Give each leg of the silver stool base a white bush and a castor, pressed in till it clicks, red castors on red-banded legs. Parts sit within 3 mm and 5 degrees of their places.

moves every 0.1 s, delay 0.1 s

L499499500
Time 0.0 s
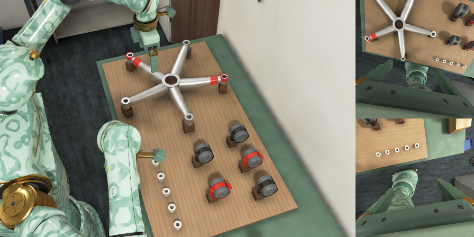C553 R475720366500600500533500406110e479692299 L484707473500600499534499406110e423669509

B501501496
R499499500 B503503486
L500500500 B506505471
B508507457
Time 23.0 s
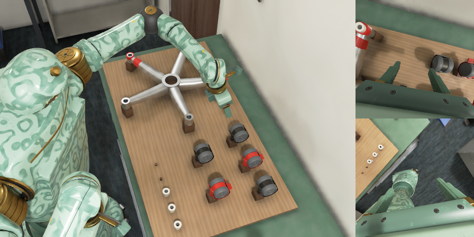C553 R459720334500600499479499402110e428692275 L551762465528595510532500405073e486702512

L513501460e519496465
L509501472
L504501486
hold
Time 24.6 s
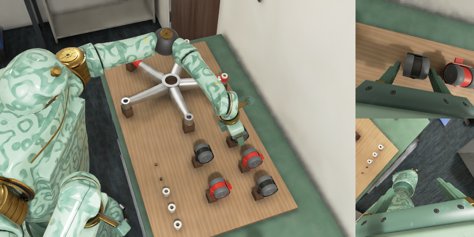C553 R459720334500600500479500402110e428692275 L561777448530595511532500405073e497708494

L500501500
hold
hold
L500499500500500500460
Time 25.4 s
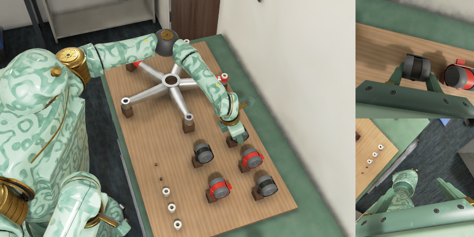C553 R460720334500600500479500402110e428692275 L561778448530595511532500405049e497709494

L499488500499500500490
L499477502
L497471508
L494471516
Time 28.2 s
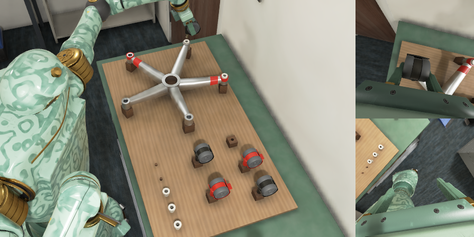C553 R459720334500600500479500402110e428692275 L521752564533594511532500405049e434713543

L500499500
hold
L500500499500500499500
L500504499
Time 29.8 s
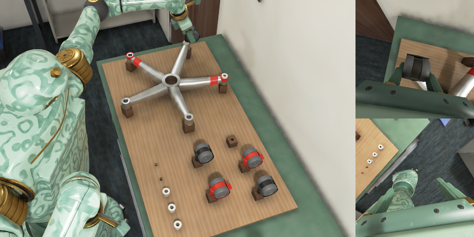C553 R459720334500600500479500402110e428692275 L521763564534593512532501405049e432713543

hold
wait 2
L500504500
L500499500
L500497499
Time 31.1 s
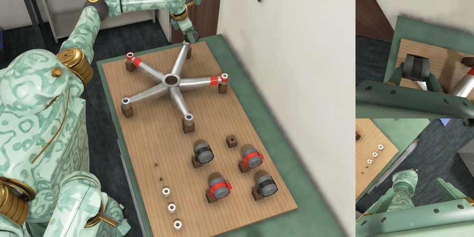C553 R460720334500600500479500402110e428692275 L521763564533594511532500405049e432713543

L499499500
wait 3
L499499500500500500524
hold
hold
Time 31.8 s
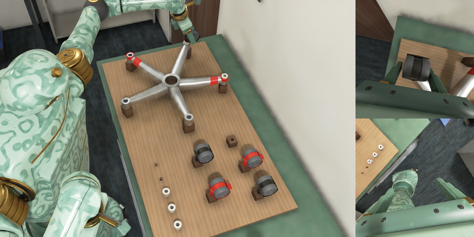C553 R459720334500600500479500402110e428692275 L521763564533594511532500405073e432713543

L500500500
L500497500
L500486500
L500474499
L501466496
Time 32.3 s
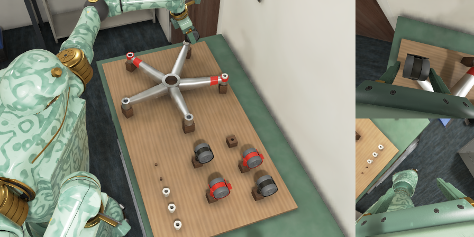C553 R460720334500600500479500402110e428692275 L521760564533594511532500405073e432713543

L503466491
L506476479
L509488467
L513495456
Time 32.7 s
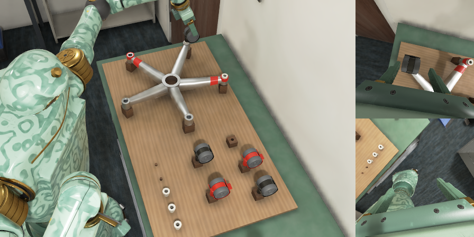C553 R459720334500600500479500402110e428692275 L522749561534594511532500405073e434712543

L514500450
L515503447500500499500
L515505447
L515505447500500499500
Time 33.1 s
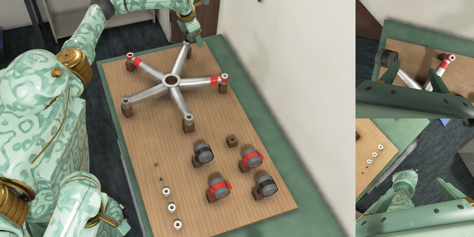C553 R460720334500600500479500402110e428692275 L528748540534593512532501405073e439710542

L515506447
L515506448500500499500
L515506448
L515506448e533494487
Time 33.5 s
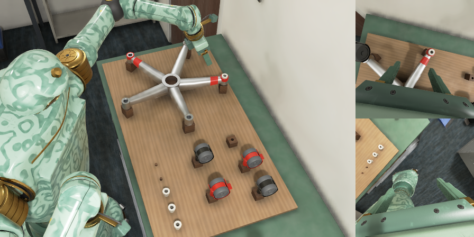C553 R460720334500600500479500402110e428692275 L535750518535593512532501405073e450709539

L515506448500500499500e533492484
L515505448
L514506448500501499500
L515506447
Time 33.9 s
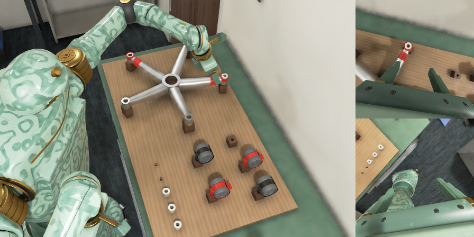C553 R460720334500600500479500402110e428692275 L542753496536593513533501405073e464706533

L515506448500500499500
L515505448500500498500
L515505447e532495467
L515506448
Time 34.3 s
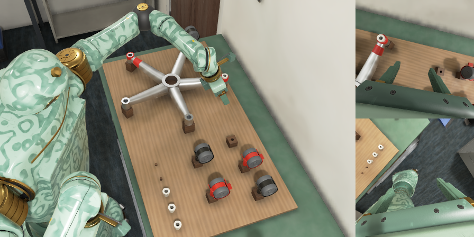C553 R460720334500600499479499402110e428692275 L548756474537592513532501405073e479705521

L515505448500500499500
L515505448
L515505448500500498500
L515506448
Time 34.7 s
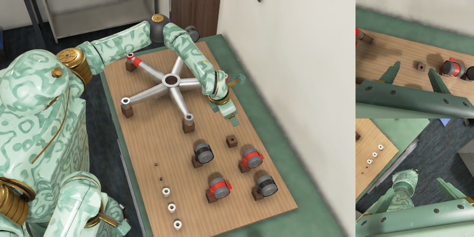C553 R460720334500600499479499402110e428692275 L555758452537592513532500405073e492704504

L515506448
L515506449
L513506453500501499500
L510506463
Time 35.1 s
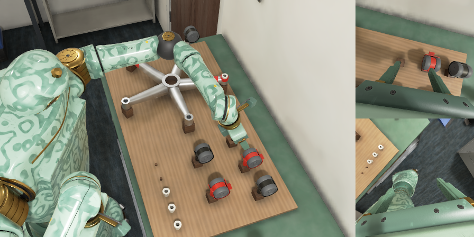C553 R460720334500600499479499402110e428692275 L562761431538592514533500406073e500705484

L507505476
L503504489
L501501498
hold
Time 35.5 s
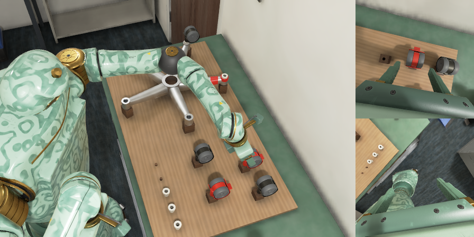C553 R460720334500600500479500402110e428692275 L565764419538591513532501405073e502708472

hold
hold
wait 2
L499498501
hold
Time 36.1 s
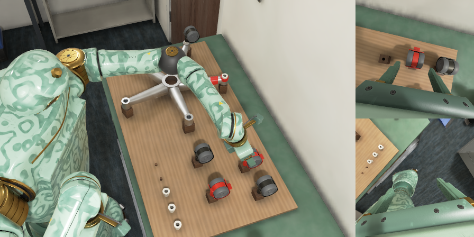C553 R460720334500600500479500402110e428692275 L565764420539591513532500405073e502708472

hold
L500500500
hold
L502507501
L506518503
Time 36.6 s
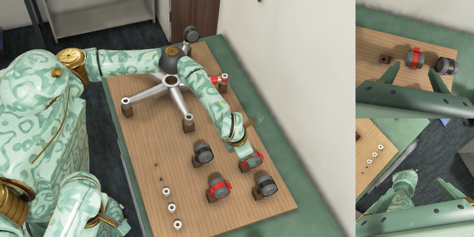C553 R460720334500600500479500402110e428692275 L565764420539591513532500405073e502708472

L509525503
L510526503
L508522503
L506518503
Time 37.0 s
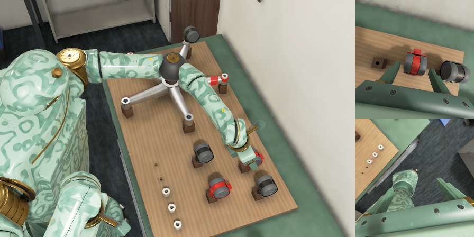C553 R460720334500600500479500402110e428692275 L569774421538591513532500405073e503713470

L504512502
L503506501
L501502500
hold
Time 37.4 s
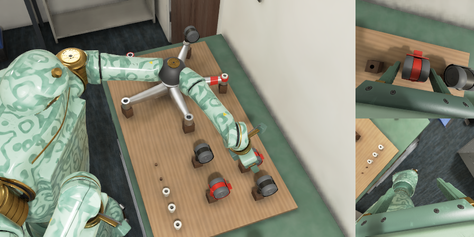C553 R460720334500600500479500402110e428692275 L571778422539591513532500405073e502717469

hold
L500499501500500500460
L500499501500500500460
L499499500499500500460
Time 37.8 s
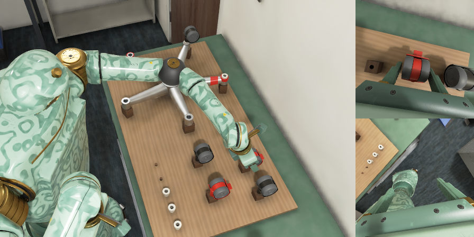C553 R460720334500600500479500402110e428692275 L571779422539591513532500405051e502717469

L499499500499500500490
L499497500500500500490
L499487500500500500490e501490500
L499477502
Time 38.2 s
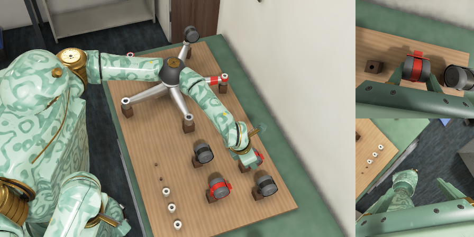C553 R460720334500600500479500402110e428692275 L571778422539591513532500405049e502717469

L498472507
L497473515
L496478529
L495485542
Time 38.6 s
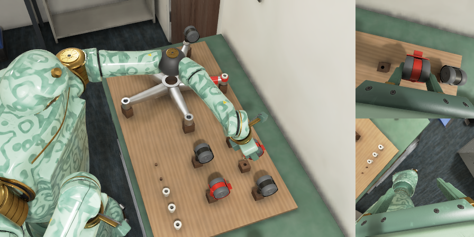C553 R460720334500600500479500402110e428692275 L570767426539591512532499405049e502711473

L494489550
L493491553501500500500
L493491553
L493491553
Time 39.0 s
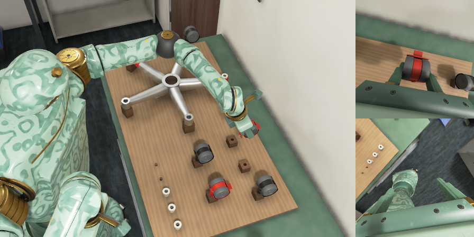C553 R460720334500600500479500402110e428692275 L568763444540591513532499405049e498708491

L493491552500499500500
L493491553e478496538
L493491552e477496535
L492491552501500500500e476499533
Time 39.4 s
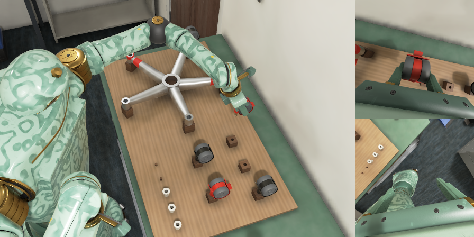C553 R460720334500600500479500402110e428692275 L565759468540591513532500405049e490707508

L493491552e474499531
L493491552
L493491552500500499500
L493491552
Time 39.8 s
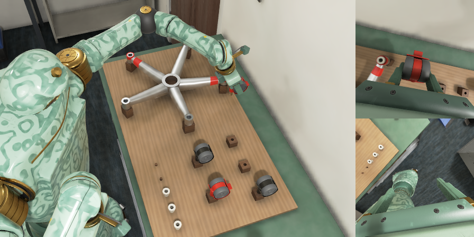C553 R460720334500600500479500402110e428692275 L562756490540591514532500405049e480706520

L494491550
L494492547
L495493537
L496495523
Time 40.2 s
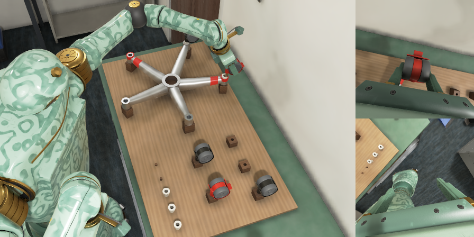C553 R460720334500600500479500402110e428692275 L559753510541590514532500405049e470707529

L498497510
L500499503
hold
hold
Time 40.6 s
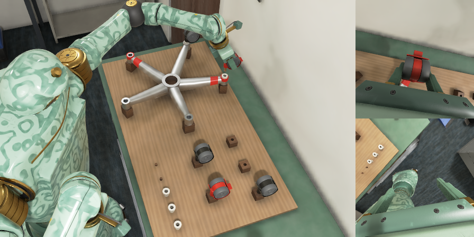C553 R460720334500600500479500402110e428692275 L559752514541590514532500405049e467708530

hold
hold
L499499499
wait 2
L499500500
L500504499
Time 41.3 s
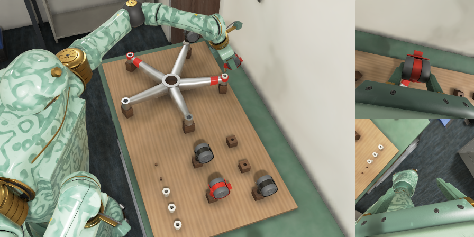C553 R460720334500600500479500402110e428692275 L558752514541590514532500405049e468708530

L500509499
L500511499
L499510500
L499510500
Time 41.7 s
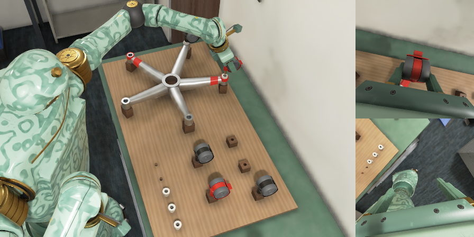C553 R460720334500600500479500402110e428692275 L559756514541590514532500405049e468708530

L499510500
L500510500
L500510500
L499511500
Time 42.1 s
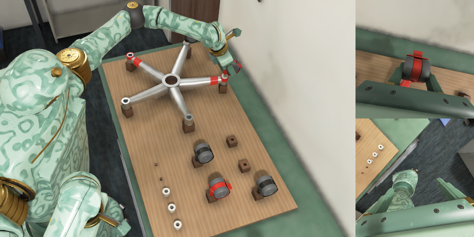C553 R460720334500600500479500402110e428692275 L559760514541590514532500405049e468710530

L499510500
L499510500
L499511500
L499512500
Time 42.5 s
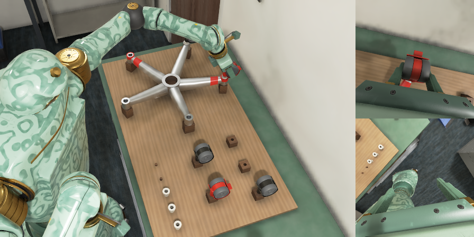C553 R459720334500600500479500402110e428692275 L559763514542590514532500405049e468711530

hold
hold
L500504500
L500499500
L500498500
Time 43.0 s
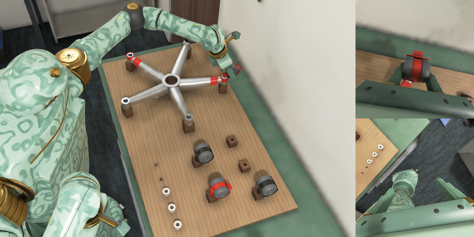C553 R459720334500600500479500402110e428692275 L559763514542590514532500405049e468711530

hold
hold
hold
L500498499501500500524
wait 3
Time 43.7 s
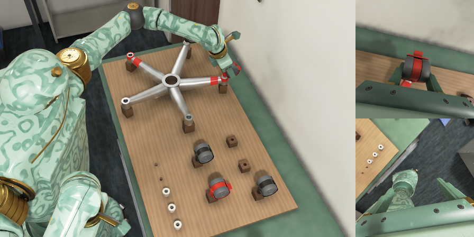C553 R460720334500600500479500402110e428692275 L559763514541590514532500405049e467711530

hold
hold
L499498501
L499488501
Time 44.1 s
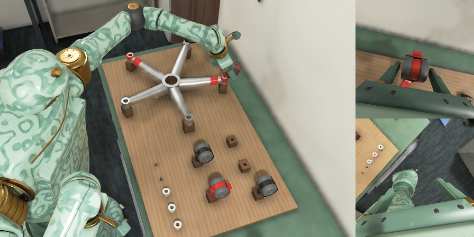C553 R459720334500600500479500402110e428692275 L559763514541590514532500405073e468711530

L499477500
L498467497
L495465494500500501500e499488500
L488474485500502502500
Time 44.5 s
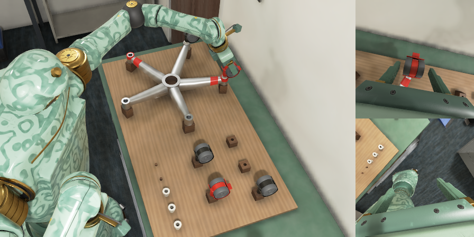C553 R459720334500600500479500402110e428692275 L558753513542590514532500405073e467709530

L480486475500504503471
L473499465500506505500
L469506459499508507500
L467512456499509508500
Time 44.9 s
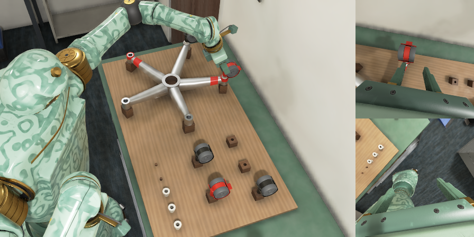C553 R459720334500600500479500402110e428692275 L550748502538592512526502403044e466706531

L465514456500510508500
L465515455500510508500
L465515455499510508500
L465515456499509508500e511497492
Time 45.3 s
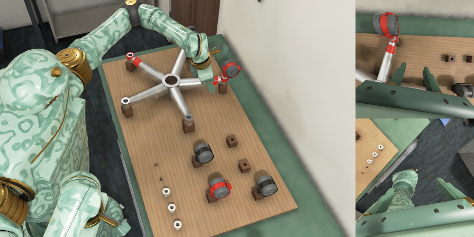C553 R459720334500600500479500402110e428692275 L538753486531595508514503401044e468706530

L466515456500509508500
L466514455500510508500
L465514456499510508500
L465514457499509508500
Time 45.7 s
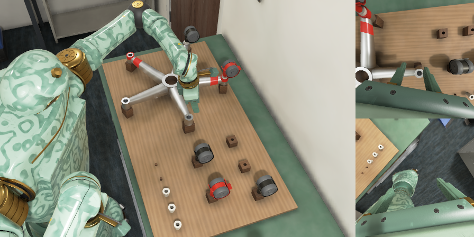C553 R460720334500600500479500402110e428692275 L523759465520598504498504400044e473705526

L465514456499509508500
L466514456500510507500
L466514457500510507500
L466513457499509508500
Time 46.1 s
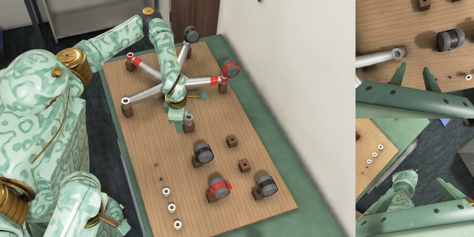C553 R460720334500600500479500402110e428692275 L508765447510599502484503401044e482705518

L466513458499508507500
L467513458499507505500
L469512461499505504500
L476509469
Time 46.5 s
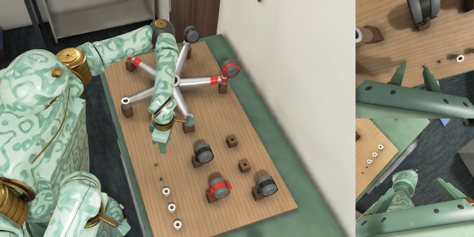C553 R460720334500600500479499402110e428692275 L495771429502600500474501404044e493707503

L484506479
L493503490
hold
L500499500500500500500
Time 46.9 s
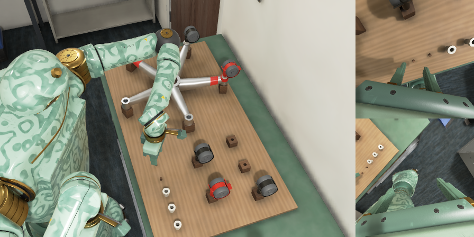C553 R459720334500600500479500402110e428692275 L489773422500600500473500404044e497708493

hold
hold
L499500500 B500499500
B502494505
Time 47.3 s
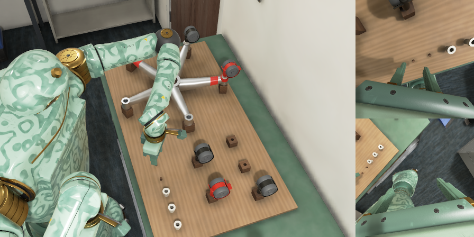C553 R459720334500600500479500402110e428692275 L489773422500600500472500404044e498708493

B506483514
B511470525
B515459535
B519450542
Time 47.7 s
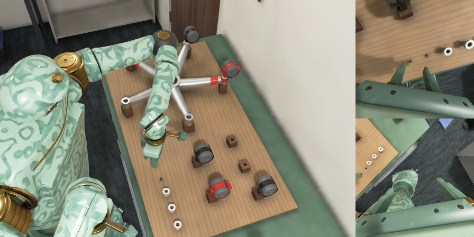C553 R464720329500600499484499401110e434692270 L490773418500600500477500403044e495708490

B521444547
B523440551
B523439552
B523440551
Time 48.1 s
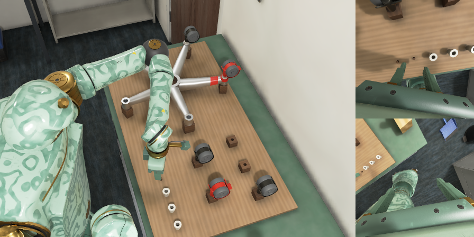C553 R480720315500600500498500400110e456692253 L493773407500600500491500400044e488708480

B521445546
B518451541
B514461533
B510471524
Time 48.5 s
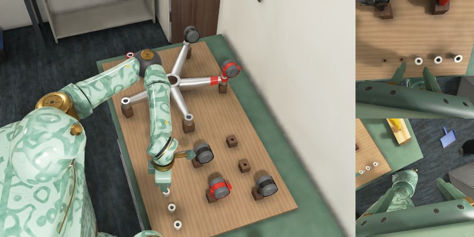C553 R494720304500600500510500400110e482692240 L496773397500600500503500400044e483708468

B506484513
hold
hold
hold
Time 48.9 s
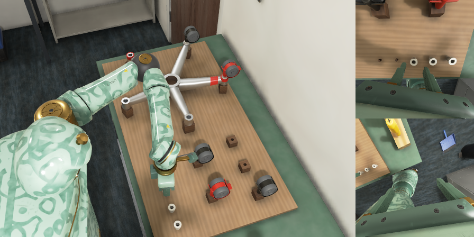C553 R500720301500600500514500401110e491692236 L498773394500600500507500400044e481708464

hold
hold
hold
hold
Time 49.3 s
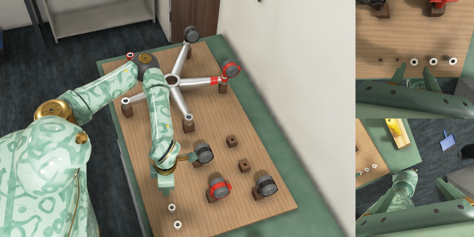C553 R500720301500600500514500401110e491692236 L498773394500600500507500400044e481708464

L499511501
L499521501
L499524501
L499519501
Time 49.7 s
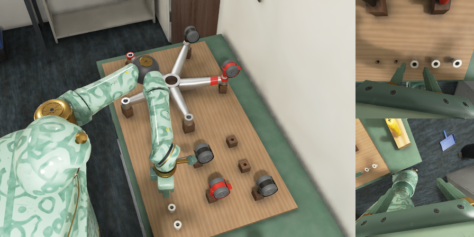C553 R500720301500600500514500401110e491692236 L498779395500600500507500400044e481711464

L499511501
L500505501
L500502500
hold
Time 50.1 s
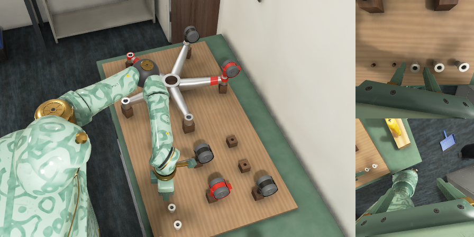C553 R500720301500600500514500401110e491692236 L498783395500600500507500400044e481715464

hold
L499499500500500500460
L499499500500500500460
L500499500500500500461
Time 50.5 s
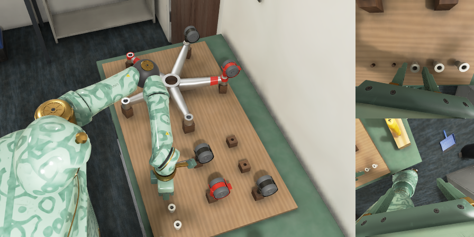C553 R500720301500600500514500401110e491692236 L498783395500600500507500400025e481715464

hold
L500498500
L500488502
L501477505
